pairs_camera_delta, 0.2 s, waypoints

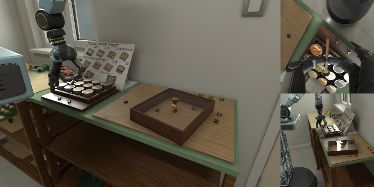R -331 -63 789, 18 90 41, -98 21 -3, 2, tips 0 -15 157, 30 95 176, 0 10 160, -30 95 176. Base. Camera 381, 0 -92 -40

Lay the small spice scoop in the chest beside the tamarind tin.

position x=-24 y=+3 z=-3 rotation rx=+0.6 ry=-17.5 rz=-8.5 grip=-2 thumb thumb_x=+0 thumb_y=+17 thumb_z=-11 index index_x=+0 index_y=+0 index_z=+0 middle middle_x=+0 middle_y=-28 middle_z=-21 ring ring_x=+0 ring_y=+0 ring_z=+0
